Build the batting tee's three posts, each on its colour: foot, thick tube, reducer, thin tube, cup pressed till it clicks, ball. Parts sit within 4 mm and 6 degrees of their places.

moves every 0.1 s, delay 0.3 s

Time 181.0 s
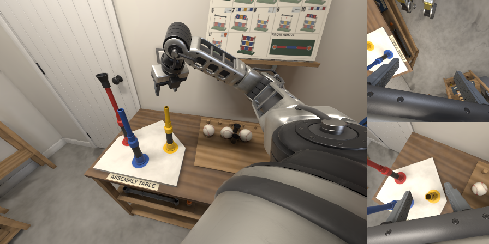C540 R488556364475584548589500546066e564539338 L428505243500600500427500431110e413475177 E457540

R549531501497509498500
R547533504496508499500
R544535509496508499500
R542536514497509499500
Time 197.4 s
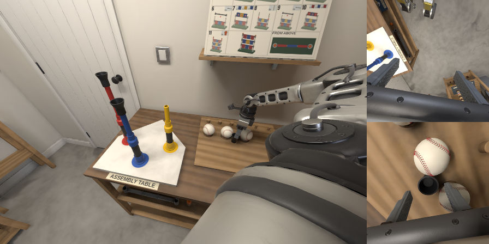C540 R580624373497600502549500587065e599527315 L428504243500600500427500431110e413475178 E457540

R497523502500500501500
R498525502
R500518501
R500510499
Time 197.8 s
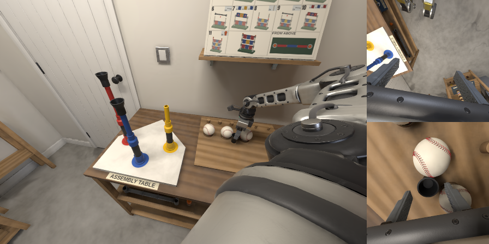C540 R579627373497600502549500587065e599528316 L428504243500600500427500431110e413475178 E457540

hold
hold
R500500500500500500460
R500500500500500500460
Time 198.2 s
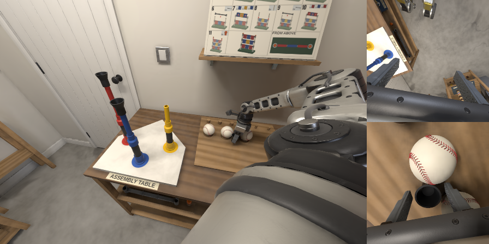C540 R579633373496600502549500587065e596531319 L428504243500600500427500431110e413475178 E457540

R500500500500500500460
R500500500500500500490
R500499500500500500490
R500493500500500500490
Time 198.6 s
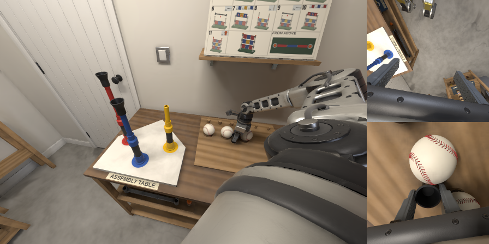C540 R579633373496600502549500587044e596531319 L428504243500600500427500431110e413475178 E457540

R500485501
R500479501
R500476500
R499479500
R500484500
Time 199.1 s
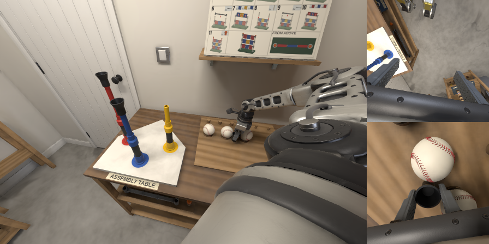C540 R579629374496600502549500587044e597530318 L428504243500600500427500431110e413475178 E457540

R500491500
hold
hold
hold
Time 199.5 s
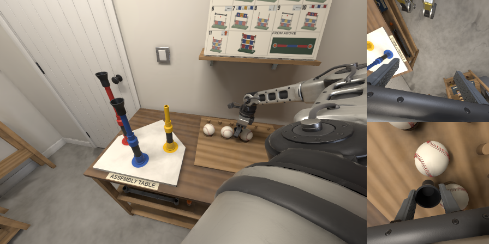C540 R579621374496600502549500587044e600527315 L428504243500600500427500431110e413475178 E457540

R494493499500501500500
R487484497
R475477494500502500500
R465474491500504500500e504500496
R458473490500505500500
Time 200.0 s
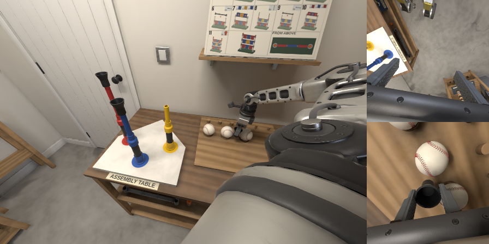C540 R578620373496600502549500587044e600526314 L428504243500600500427500431110e413475178 E457540

R455471490500505500500
R455471488499504500500
R455471489500504500500
R457472490500504500500
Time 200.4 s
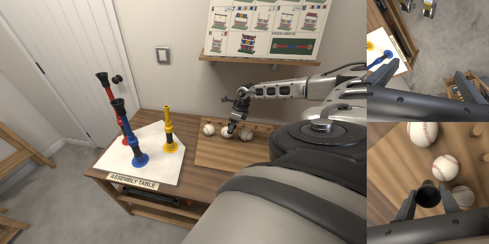C540 R562608369496600503554500584044e601526313 L428504243500600500427500431110e413475178 E457540

R460474491500504500500
R468479493499504501500
R475483495
R476484497500502500500
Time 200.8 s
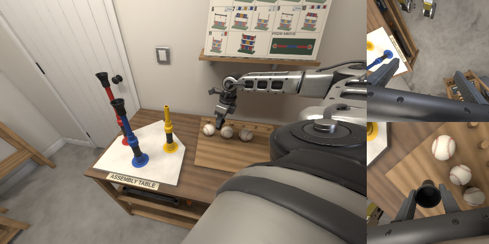C540 R544596365497600503559499581044e598528317 L427504243500600500427500431110e413475178 E457540

R471481499500503500500
R464477499500504500500
R457473499500504500500
R454471499500504500500
